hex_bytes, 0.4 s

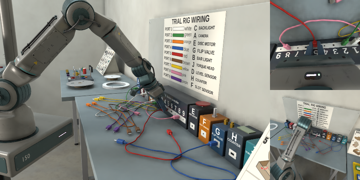R 132 342 1041, 47 87 16, -31 -1 95, 15. Base. Camera 1237, 0 24 97, 100 0 0

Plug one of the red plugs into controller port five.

781808836806808804FFF800800800
